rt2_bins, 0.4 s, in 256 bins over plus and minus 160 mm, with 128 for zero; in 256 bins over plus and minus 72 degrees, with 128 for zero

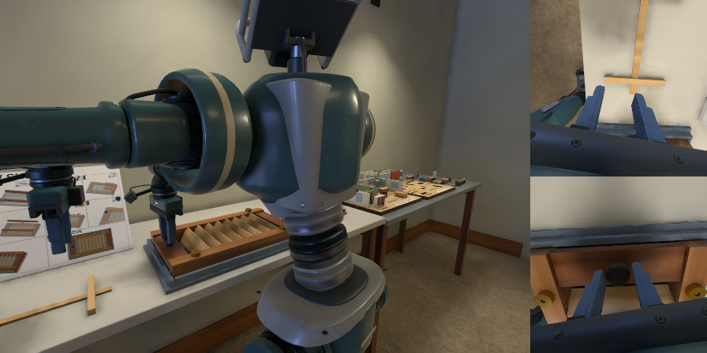R 381 135 83, 0 -1 -100, 100 2 0, 35. L 330 370 162, 0 0 -100, 95 -32 0, 37. Base. Camera -291 403 388, 70 -69 -19, -70 -71 0

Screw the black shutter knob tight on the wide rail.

0 129 129 128 129 128 210 173 128 128 128 128 128 128 169 128 128 128
